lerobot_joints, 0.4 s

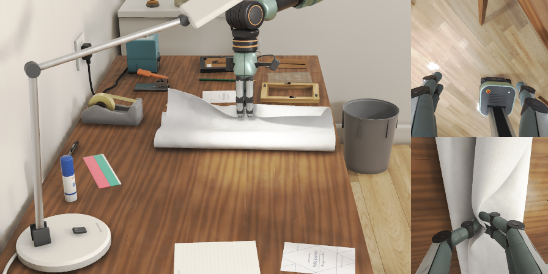R joints -5 54 91 60 -79 -44, 424 -490 776, 11 12 -99, 72 68 16, 0, tips 0 -5 141, 12 6 144, -12 6 144. L joints 26 0 85 0 -111 90, 544 237 818, 0 0 -100, 0 -100 0, 126, tips 0 75 145, 12 -74 147, -12 -74 147. Torso joints 695. Camera 1500 614 1429, -59 -69 -42, -75 66 -2
{"right_j1.pos": -5.1, "right_j2.pos": 53.6, "right_j3.pos": 90.7, "right_j4.pos": 60.5, "right_j5.pos": -78.7, "right_j6.pos": -43.9, "right_grip.pos": 0, "right_thumb_x.pos": 0.0, "right_thumb_y.pos": -4.5, "right_thumb_z.pos": 141.1, "right_index_x.pos": 11.5, "right_index_y.pos": 5.9, "right_index_z.pos": 143.9, "right_middle_x.pos": -11.5, "right_middle_y.pos": 6.4, "right_middle_z.pos": 144.1, "left_j1.pos": 25.9, "left_j2.pos": 0.0, "left_j3.pos": 84.9, "left_j4.pos": -0.1, "left_j5.pos": -110.8, "left_j6.pos": 89.9, "left_grip.pos": 100, "left_thumb_x.pos": 0.0, "left_thumb_y.pos": 75.1, "left_thumb_z.pos": 145.4, "left_index_x.pos": 11.5, "left_index_y.pos": -74.1, "left_index_z.pos": 146.5, "left_middle_x.pos": -11.5, "left_middle_y.pos": -74.1, "left_middle_z.pos": 146.5, "t1.pos": 695.4}

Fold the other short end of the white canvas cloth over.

{"right_j1.pos": 0.6, "right_j2.pos": 45.5, "right_j3.pos": 89.7, "right_j4.pos": 44.4, "right_j5.pos": -90.5, "right_j6.pos": -43.7, "right_grip.pos": 8, "right_thumb_x.pos": 0.0, "right_thumb_y.pos": -18.6, "right_thumb_z.pos": 145.2, "right_index_x.pos": 11.5, "right_index_y.pos": 18.0, "right_index_z.pos": 146.0, "right_middle_x.pos": -11.5, "right_middle_y.pos": 17.5, "right_middle_z.pos": 146.2, "left_j1.pos": 25.9, "left_j2.pos": 0.0, "left_j3.pos": 84.9, "left_j4.pos": 0.0, "left_j5.pos": -110.8, "left_j6.pos": 90.0, "left_grip.pos": 100, "left_thumb_x.pos": 0.0, "left_thumb_y.pos": 75.2, "left_thumb_z.pos": 145.4, "left_index_x.pos": 11.5, "left_index_y.pos": -74.1, "left_index_z.pos": 146.5, "left_middle_x.pos": -11.5, "left_middle_y.pos": -74.1, "left_middle_z.pos": 146.5, "t1.pos": 695.4}
